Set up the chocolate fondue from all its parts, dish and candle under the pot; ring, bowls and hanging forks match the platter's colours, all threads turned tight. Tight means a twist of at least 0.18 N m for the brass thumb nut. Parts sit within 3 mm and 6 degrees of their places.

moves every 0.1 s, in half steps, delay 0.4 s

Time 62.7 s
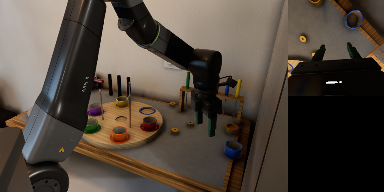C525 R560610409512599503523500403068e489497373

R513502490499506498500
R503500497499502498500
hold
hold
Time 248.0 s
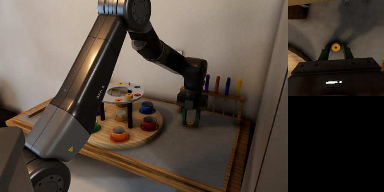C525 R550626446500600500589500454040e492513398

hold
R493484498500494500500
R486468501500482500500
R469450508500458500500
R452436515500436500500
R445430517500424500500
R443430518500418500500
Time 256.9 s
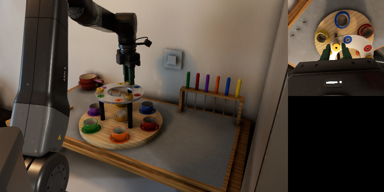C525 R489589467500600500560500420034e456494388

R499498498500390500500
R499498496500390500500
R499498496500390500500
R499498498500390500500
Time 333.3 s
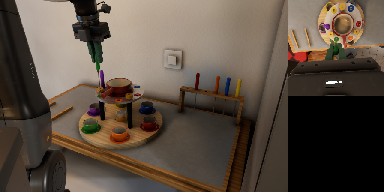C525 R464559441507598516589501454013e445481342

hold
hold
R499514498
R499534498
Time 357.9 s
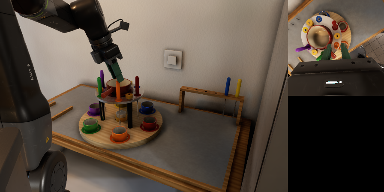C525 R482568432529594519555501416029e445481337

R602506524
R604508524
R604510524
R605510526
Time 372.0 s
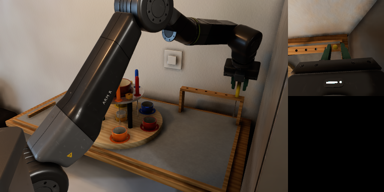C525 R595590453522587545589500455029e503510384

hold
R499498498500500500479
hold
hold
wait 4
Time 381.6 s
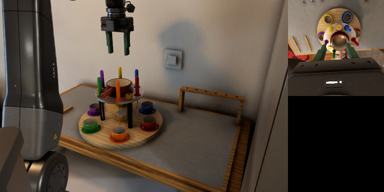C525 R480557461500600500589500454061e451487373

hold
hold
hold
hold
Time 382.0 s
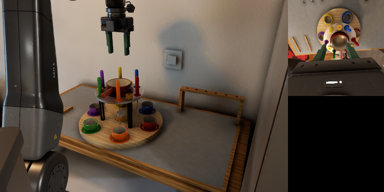C525 R480557461500600500589500454061e451487373

hold
hold
hold
hold
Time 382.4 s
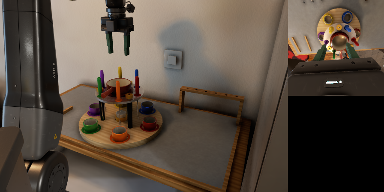C525 R480557461500600500589500454061e451487373

done
